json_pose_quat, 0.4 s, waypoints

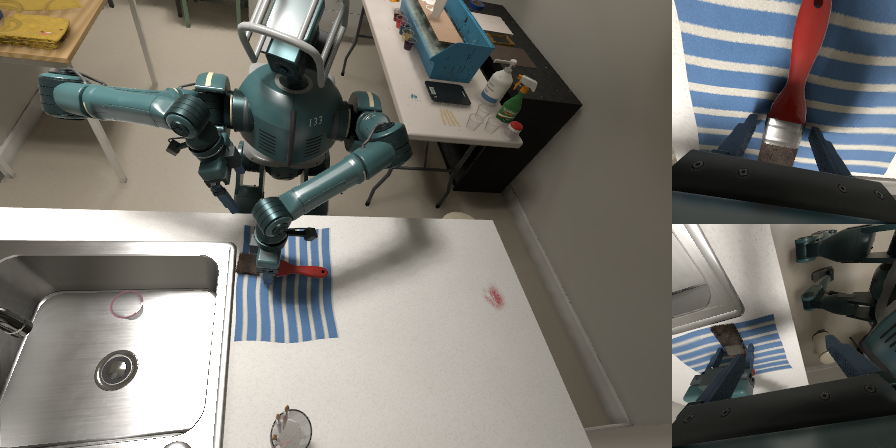R 331 -129 130, 1 36 -93, -100 2 -1, 110. L 473 -44 17, -1 1 -100, 99 -11 -1, 72. Base. Camera 849 -53 757, -55 20 -81, 8 98 19
{"right": {"position": [0.331, -0.129, 0.130], "rotation": [0.133, -0.689, 0.701, 0.126], "gripper": 0.110}, "left": {"position": [0.473, -0.044, 0.017], "rotation": [0.007, -0.747, -0.665, -0.002], "gripper": 0.072}, "base": [0.000, 0.000, 0.000]}

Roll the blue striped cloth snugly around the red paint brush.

{"right": {"position": [0.332, -0.127, 0.126], "rotation": [0.133, -0.689, 0.701, 0.127], "gripper": 0.070}, "left": {"position": [0.473, -0.044, 0.025]}}
